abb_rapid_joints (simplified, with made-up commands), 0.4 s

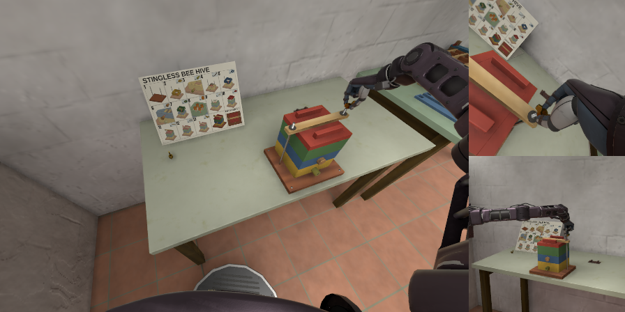R joints 95 44 -101 45 115 -55 -31, 655 -334 273, 0 0 -100, 91 42 0, 5, tips 13 26 104, 13 51 106, 6 36 57, -8 35 50, -18 34 46. Torso joints 751. Base. Camera 126 3 644, 60 5 -80, 8 -100 0
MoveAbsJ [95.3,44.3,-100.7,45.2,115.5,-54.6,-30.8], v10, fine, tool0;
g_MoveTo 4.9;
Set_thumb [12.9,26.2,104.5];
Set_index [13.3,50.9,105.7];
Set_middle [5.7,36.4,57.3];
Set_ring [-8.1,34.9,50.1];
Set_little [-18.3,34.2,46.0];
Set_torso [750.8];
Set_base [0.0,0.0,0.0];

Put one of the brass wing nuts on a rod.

MoveAbsJ [95.0,45.0,-101.1,47.7,114.2,-52.1,-29.5], v30, fine, tool0;
g_MoveTo 0.0;
Set_thumb [13.3,32.6,102.7];
Set_index [14.3,44.8,104.0];
Set_middle [5.6,36.4,57.4];
Set_ring [-8.2,34.9,50.0];
Set_little [-18.1,34.2,46.1];
Set_base [0.0,0.1,0.0];
